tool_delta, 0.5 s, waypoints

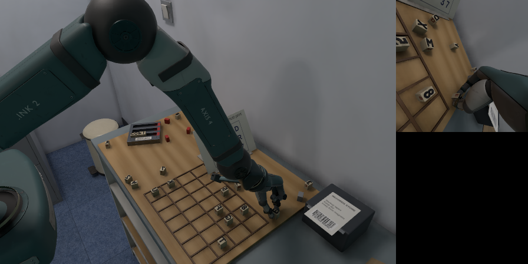R 165 622 495, 21 94 -28, 71 5 70, 4, tips 15 31 124, 16 57 126, 6 43 72. Base. Camera 655, -4 58 81, 100 6 0

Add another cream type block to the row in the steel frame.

R522490464498500495496t500503499i501497499m500500500 B500500500
